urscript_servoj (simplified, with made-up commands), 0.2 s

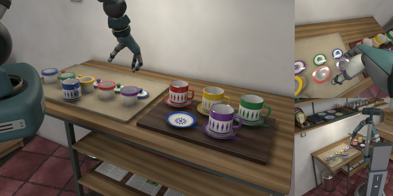R joints -33 26 116 18 57, 461 307 175, -31 40 -86, 88 -22 -42, 85, tips 15 -3 125, 21 95 127, 4 98 125. Torso joints 734. Base. Camera 162 -597 484, 37 82 -44, 91 -41 0
servoj([-0.5816, 0.4579, 2.0227, 0.3177, 0.9887])
rq_move(30)
set_thumb([0.015, -0.003, 0.125])
set_index([0.021, 0.095, 0.127])
set_middle([0.004, 0.098, 0.125])
set_torso([0.734])
set_base([0.000, 0.000, 0.0000])

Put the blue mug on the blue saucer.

servoj([-0.6274, 0.4475, 2.0567, 0.2667, 0.8595])
rq_move(23)
set_thumb([0.015, -0.005, 0.125])
set_index([0.022, 0.100, 0.125])
set_middle([0.004, 0.099, 0.125])
